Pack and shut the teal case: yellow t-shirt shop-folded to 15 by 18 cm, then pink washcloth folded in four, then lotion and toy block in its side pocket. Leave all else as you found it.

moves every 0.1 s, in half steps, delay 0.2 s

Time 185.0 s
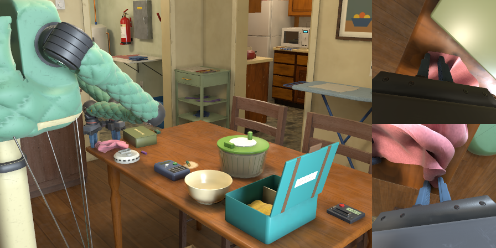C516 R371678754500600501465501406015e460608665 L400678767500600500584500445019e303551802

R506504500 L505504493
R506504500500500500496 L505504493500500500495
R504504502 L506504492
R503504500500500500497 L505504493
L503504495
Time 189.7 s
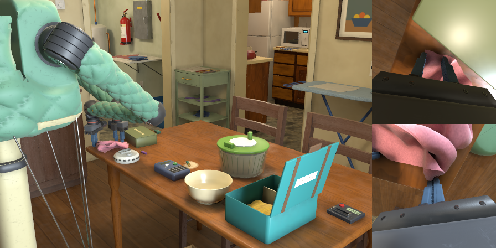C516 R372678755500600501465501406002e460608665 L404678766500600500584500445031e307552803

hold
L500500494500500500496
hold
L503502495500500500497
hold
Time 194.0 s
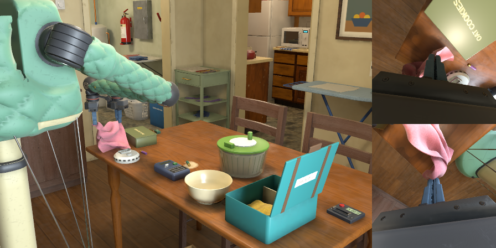C516 R377641746500600501521501402002e479583670 L407643762501600500590500456003e298538803

R521436466498468501500 L511432498500492500500e504474502
R522438465498466501500 L513432499500490500500
R525442468499468498500 L516438500498488501500
R529444469499468498500 L518440500498486501500
R539444471500468500500 L521442500500486500500
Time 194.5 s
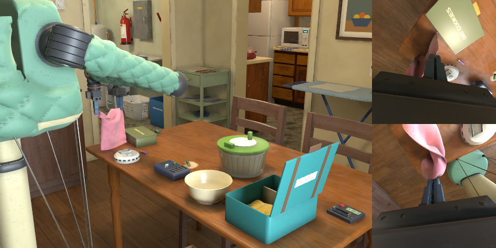C516 R382625737499600501550501413002e488572667 L410625763501600500593499464003e297531803

R549442473500468500500 L525442502500484500500
R557440477500468500500 L532440504500484500500
R564440479500468500500 L535440504501484502500
R571444481500468500500 L536442505501484502500
R575444482499468498500 L539444505500484500500e534476505
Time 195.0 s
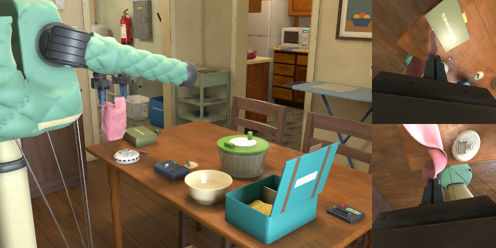C516 R395611731500600501572501431002e500561660 L417610764500600500597500477003e301527804

R576450484499468498500 L541450504500484500500
R578454485500468500500 L542454506502484499500
R580462486500468500500 L542462506500484500500
R582466484500468500500 L544466504500484500500
R580476486500468500500 L544476502500484500500
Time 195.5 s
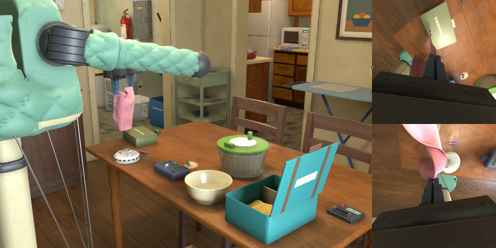C516 R415598728500600501589501455002e513549646 L427598766500600500600500491003e310522805

R576484487500468500500 L543484500502484499500
R577492488499470498500 L541490499502484499500
R577496488500474497500 L543494497500484500500
R579498490502476499500 L546496495500482500500e558496500
R579498490500476500500 L547498493500482500500
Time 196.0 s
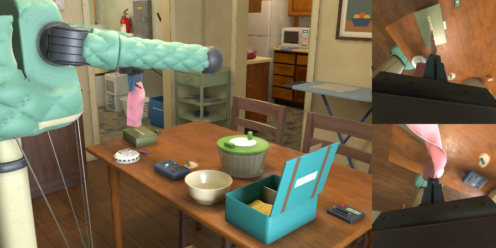C516 R436594725500600500598500482002e522544631 L439594767500600500600500506003e321521806

R584496490500476500500 L550496493502482499500
R584496493500476500500 L550496491502482499500
R585498494502476499500 L550496488500482500500
R583498494502474499500 L552498489500482500500
R585496494502474499500 L552496486500482500500
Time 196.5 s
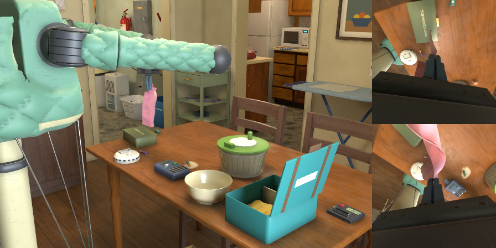C516 R458594724500600500600500504002e527542617 L452594766500600500598500522003e334520805

R584498493500476500500 L551496485502482499500
R580498491500476500500 L551496485502482499500
R578496493499476498500 L548496482499484498500e560504490
R577496491500476497500 L545496482499482498500e559500488
R573498489502476499500 L542498482502482499500
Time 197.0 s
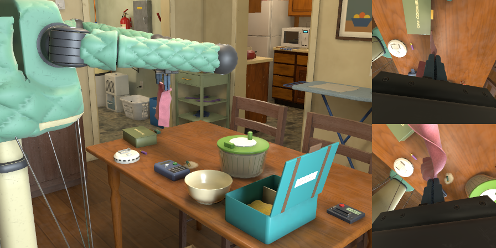C516 R478594723500600501597500524002e530541607 L464594764500600501593500536003e345520804

R572504488500478500500 L541504480500484500500
R570504489500478500500 L543504479500484500500
R567512489500478500500 L541512477500484500500
R565518489502478499500 L540516476502484499500
R565522486502478499500e501508486 L540520476502484499500
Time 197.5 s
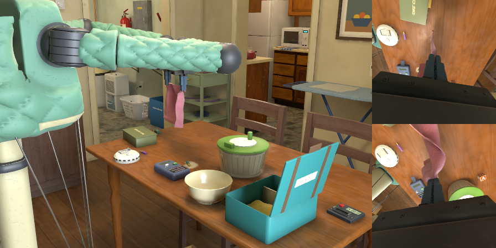C516 R499595721500600500589500546002e532539597 L477595759500600500586500551003e360521800

R562524486502480499500e501506489 L539522474500484500500
R556522488500482500500 L534522478500486500500
R547520490500484500500 L528522478500488500500
R533514492500486500500 L521516484500490497500
R522510494500490497500 L512510487500492497500
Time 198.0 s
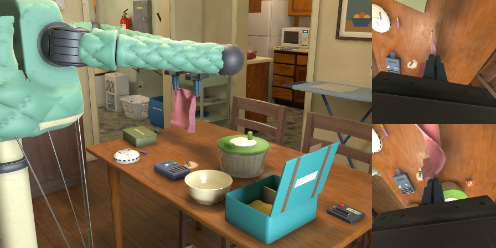C516 R516602718500600501579500561002e533540592 L487601753500600500578500563003e371524797

R509502498 L503502495
R500498497500498500500
L497496500
Le517502493
hold
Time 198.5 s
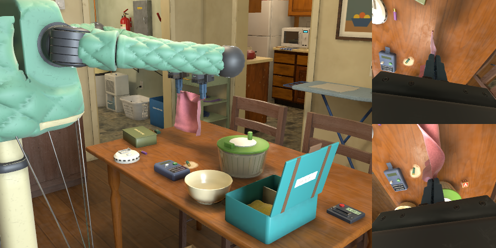C516 R520604717500600501575500566002e533541590 L490604751501600500575499566003e373526796

hold
R497496500
hold
R496496501
R494496502 L496496501
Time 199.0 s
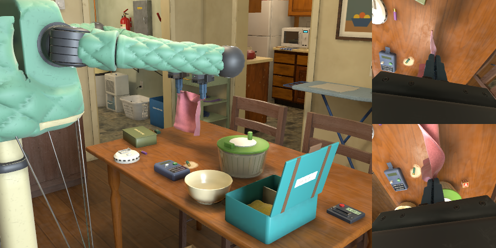C516 R520604717500600501575500566002e533541590 L490604751501600500575499566003e373525796

hold
hold
hold
hold
hold
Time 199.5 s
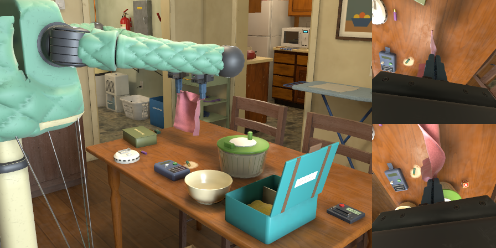C516 R520604717500600501575500566002e533541591 L490603751501600500575499566003e373525796

hold
hold
hold
hold
hold
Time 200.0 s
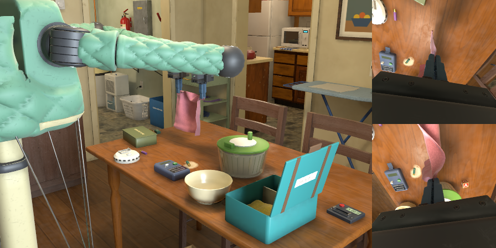C516 R520604717500600501575500566002e533541591 L490603751501600500575499566003e373525796

hold
hold
hold
hold
hold
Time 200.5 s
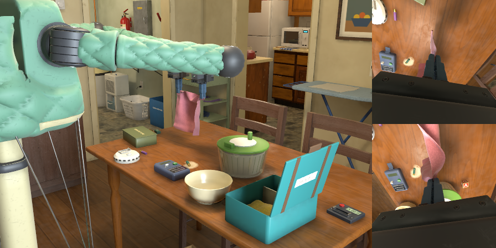C516 R520604717500600501575500566002e533541591 L490603751501600500575499566003e373525796

hold
hold
hold
hold
hold
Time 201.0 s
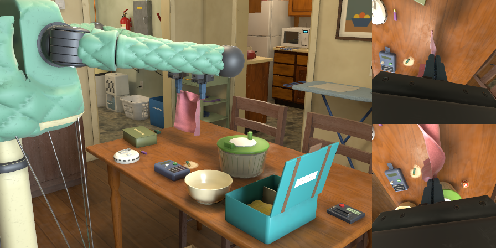C516 R520604717500600501575500566002e533541591 L490603751501600500575499566003e373525796

hold
R490500495 L490502498
R482504492500502500500 L482510497500500503500
R472508490 L470516497500502503500
R467512486500502500500 L464520495
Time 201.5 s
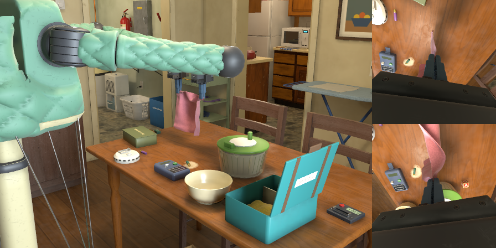C516 R518605717500600501575500566002e533541590 L489605751500600500575500566003e372526797

R464514483500504500500 L462524493500502500500e490518504
R464514481 L462526490500504500500e490516504
R467514481500502500500 L465524491e490514504
R469518479498502501500 L465524488498502501500
R469516479498504501500 L465524488498504501500
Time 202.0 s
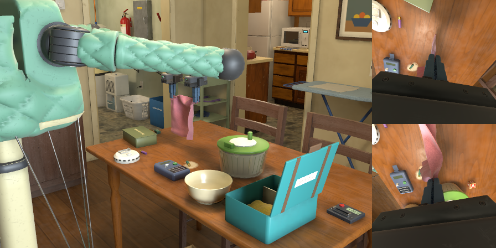C516 R510609713500600501577499564002e533544588 L479611750500600500577500564003e366528799

R470516478 L467524486
R472516477 L468524485
R470518475 L469524482
R472518474 L467524481
R475518474 L469522482
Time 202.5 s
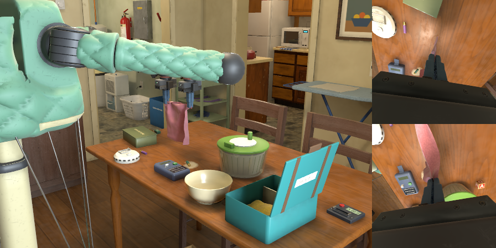C516 R502614707500600500578500562002e533547585 L471618746499600500578501562003e361532800

R478518474 L471520482
R479516479 L477518483
R484510485 L483514486e506510498
R489506488 L486510491e510504496
L492502494e510506496
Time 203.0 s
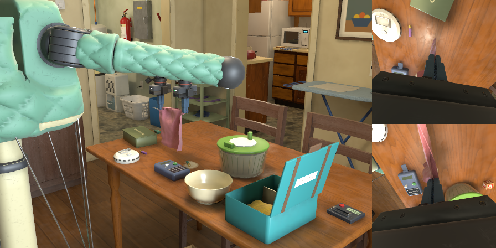C516 R497619702500600500578500562002e532550581 L465624742499600500578501562003e358534801

R497500497
hold
hold
hold
hold
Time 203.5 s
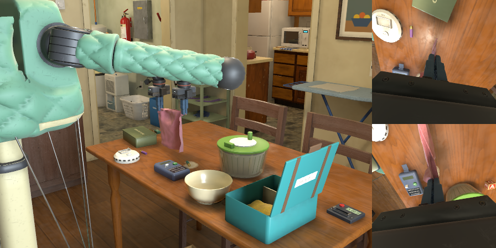C516 R497619701500600500578500562002e532550581 L464625742499600500578501562003e358534801

R499498496
hold
hold
hold
hold
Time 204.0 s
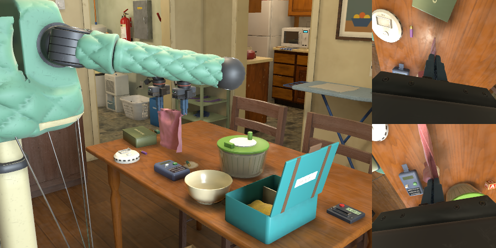C516 R497619701500600500578500562002e532550580 L464625741499600500578501562003e358534801

hold
hold
hold
hold
hold
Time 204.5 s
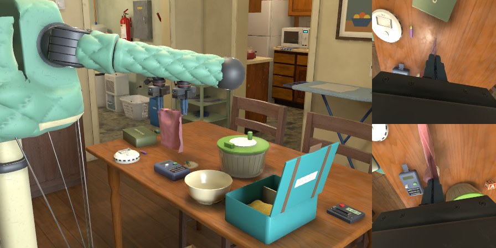C516 R497619701500600500578500562002e532550580 L464625742499600500578501562003e358534801

R503506500498500501500 L500506500
R505516503497500503500 L504516505498500504500
R511528506495500504500 L509530508495500507500
R514534509495500507500e495514525 L513536512495500507500
R516536512495500507500 L515536514495500507500
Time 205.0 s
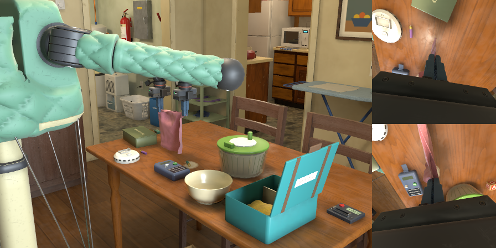C516 R498623702498600498578503562002e532552582 L465628742497600498578504562003e360537800

R517532514494500505500 L515532514495500507500
R517532514495500504500 L516532512497500505500
R519530515497500505500 L519528515495500504500
R522530516497500505500 L520526517495500504500
R524530519495500504500 L520528517497500505500
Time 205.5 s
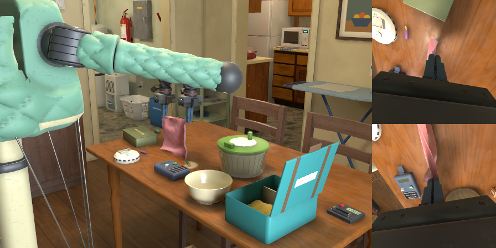C516 R503633706492599493578511562002e531555587 L470638746491599493578511562003e365542798

R524530519495500504500 L519528515497500505500e537520484
R524530519497500505500 L520526517497500505500
R524528519497500505500 L520526517497500503500
R524528519 L520526517497500503500
R524528519498500501500 L519526518
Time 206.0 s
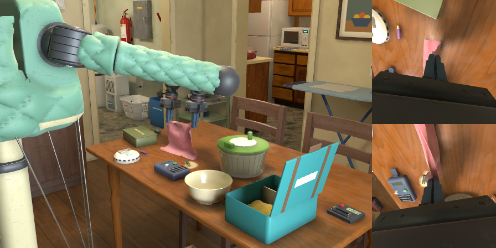C516 R510641711486599490577517561002e529560593 L476646751486599490577517561003e371546795

R523528517 L520524517500500503500
R524528519498500501500 L522526516
R526530520 L522526516
R524530519 L520524517500500500500
R524528519500500500500 L520524517498500501500e537522478
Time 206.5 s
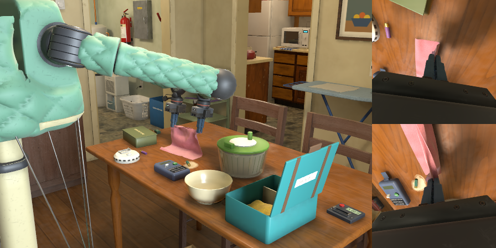C516 R517650717485598488577519561002e527564600 L482654756484598488577519561003e376552792

R524528519 L521524518
R524526519498500501500 L521522518
R526528517 L520522517500500500500
R526528520 L519524515
R524528519 L520526517
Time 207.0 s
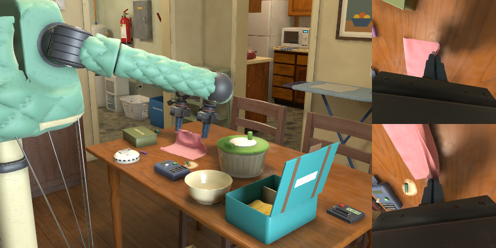C516 R524658722483598487577521561002e524568607 L488660761484598487577521561003e382556789

R524530519500500497500 L521526518
R526532517 L521526518502500499500
R527530519502500496500 L520528517503500497500
R526528520 L521528518e539526469
R527528519503500497500 L523524520503500497500
